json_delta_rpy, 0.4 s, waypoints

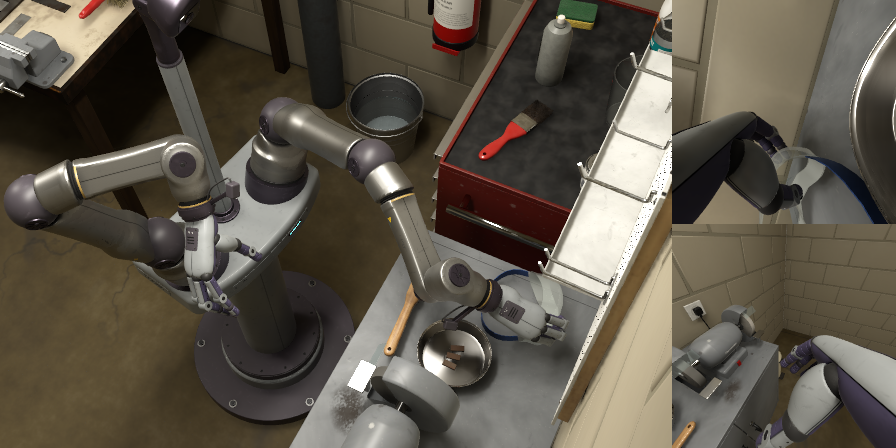R 340 -241 1188, 45 24 -86, 24 -96 -14, 96, tips 17 -5 137, 28 107 139, 6 109 138, -17 108 134. L 786 116 956, 24 58 -78, -97 14 -19, 40, tips 18 -21 137, 25 -76 138, 6 -78 138, -14 -78 134. Camera 967 -615 2432, -38 39 -84, 78 62 -7

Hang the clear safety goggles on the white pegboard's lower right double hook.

{"right": {"position": {"x": 10.2, "y": 9.9, "z": -1.1}, "rotation": {"roll": 0.0, "pitch": 0.0, "yaw": 6.7}, "grip": 0.78, "thumb": {"thumb_x": 0.0, "thumb_y": 8.6, "thumb_z": 0.8}, "index": {"index_x": -0.3, "index_y": -5.5, "index_z": -1.1}, "middle": {"middle_x": 0.0, "middle_y": -6.9, "middle_z": 0.0}, "ring": {"ring_x": 0.4, "ring_y": -6.9, "ring_z": 0.0}}, "left": {"position": {"x": -5.9, "y": -3.1, "z": 41.4}, "rotation": {"roll": 0.0, "pitch": -0.1, "yaw": 0.0}, "grip": 0.23, "thumb": {"thumb_x": 0.2, "thumb_y": -17.9, "thumb_z": -2.9}, "index": {"index_x": -0.9, "index_y": 9.1, "index_z": -2.1}, "middle": {"middle_x": 0.0, "middle_y": 6.4, "middle_z": -1.5}, "ring": {"ring_x": -0.1, "ring_y": 1.9, "ring_z": -0.4}}}
